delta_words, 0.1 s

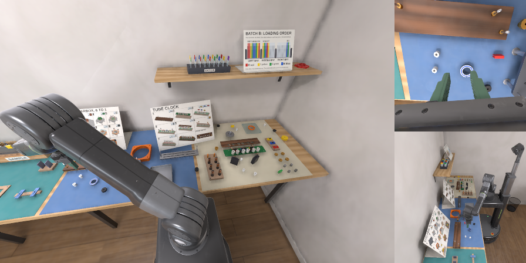R -616 597 404, 1 100 0, 95 -1 30, 36. Base. Head -9 41. Camera 723, 0 66 75, 100 0 0

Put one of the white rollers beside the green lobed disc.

R left 36 down 25 away 1 tipaway 0 B500500500
